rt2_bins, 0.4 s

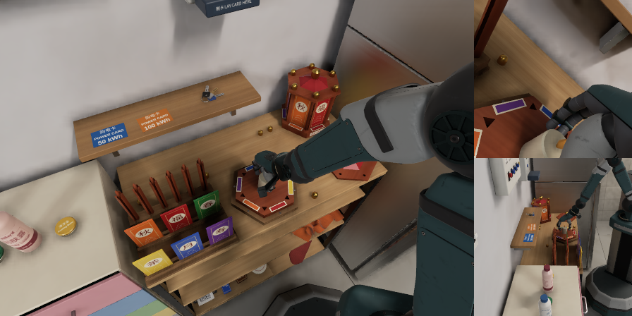R 333 -368 70, -1 0 -100, 58 -82 0, 50, tips 15 14 124, 21 79 125, 4 79 125. Base. Camera 317 54 730, 13 -58 -80, -98 -20 -1

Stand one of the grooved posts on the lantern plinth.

0 128 128 144 128 128 128 121 128 128 128 128 128 128 128 128 128 128 128 128
